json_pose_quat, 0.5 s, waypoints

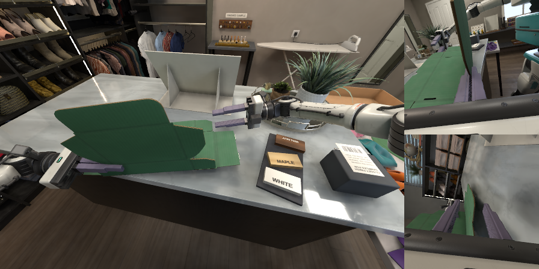R 587 -59 88, 2 98 -22, 9 -22 -97, 56. L 383 250 67, 3 -99 -12, -100 -2 -8, 3. Base. Head 0 45. Camera 151 -2 431, 71 0 -70, 0 -100 0
{"right": {"position": [0.587, -0.059, 0.088], "rotation": [0.625, -0.779, -0.031, -0.036], "gripper": 0.056}, "left": {"position": [0.383, 0.250, 0.067], "rotation": [0.443, 0.517, -0.541, 0.494], "gripper": 0.003}, "base": [0.000, 0.000, 0.000], "head": [0.001, 0.779]}

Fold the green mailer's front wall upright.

{"right": {"position": [0.590, 0.036, 0.064], "rotation": [0.614, -0.786, -0.045, -0.051], "gripper": 0.036}, "left": {"position": [0.382, 0.254, 0.059], "rotation": [0.453, 0.520, -0.530, 0.494], "gripper": 0.000}}
